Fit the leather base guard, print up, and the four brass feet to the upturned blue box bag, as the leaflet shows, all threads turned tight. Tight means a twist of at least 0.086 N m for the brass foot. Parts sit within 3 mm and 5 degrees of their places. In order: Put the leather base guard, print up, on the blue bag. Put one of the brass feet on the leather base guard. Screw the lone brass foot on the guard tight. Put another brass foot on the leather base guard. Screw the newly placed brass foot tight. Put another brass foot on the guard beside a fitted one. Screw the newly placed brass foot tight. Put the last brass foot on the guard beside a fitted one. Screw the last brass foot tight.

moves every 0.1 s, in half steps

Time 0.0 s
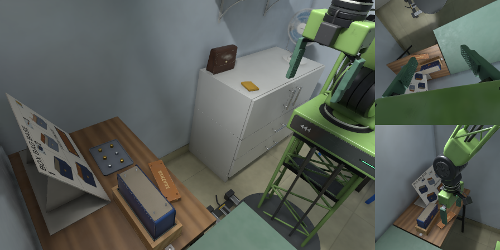C538 R577559365500600500555500417104e638406405

hold
B500502496
B500508486
B500516473
B499525461
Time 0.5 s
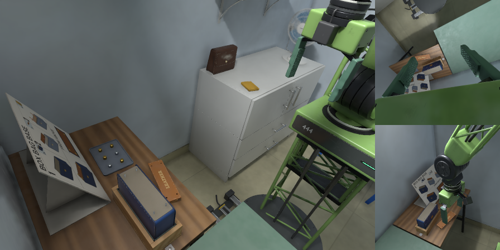C538 R577559366500600500550500413104e640406403

B498532450
B497537440
B494541433
B492544428
B490546426
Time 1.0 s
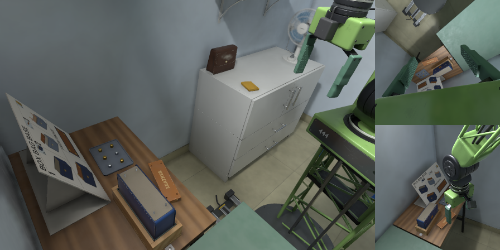C538 R582559372501600500527500404104e651406392

B486544427
B484541431
B485537436
B485531443
B486524453
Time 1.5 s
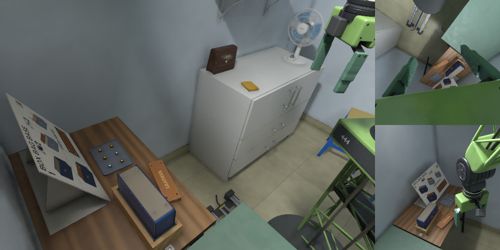C538 R593559379501600500503500400104e665406381

B489518465
B493512477
hold
hold
hold
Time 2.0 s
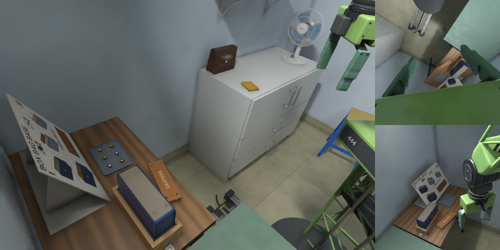C538 R596559381501600500497500400104e669406378

hold
hold
hold
hold
R485516501505490497500
R469534504511480494500
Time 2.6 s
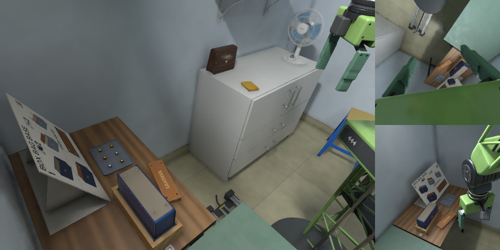C538 R595560381501600502500502400104e666407378

R454548505514472493500
R454552507516468493500
R452552507516468493500
R448554506516468491478
R450554506518468491500
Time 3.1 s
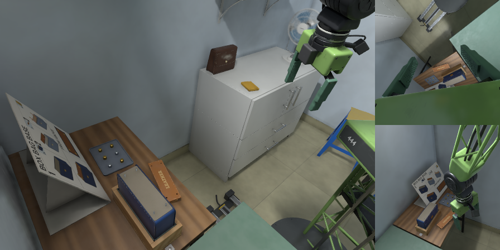C538 R582575383507598517530515406102e635412375

R448552506518468493500
R448552506518468493500
R448552506516466491500
R448552506516466491500
R446552506518468493500
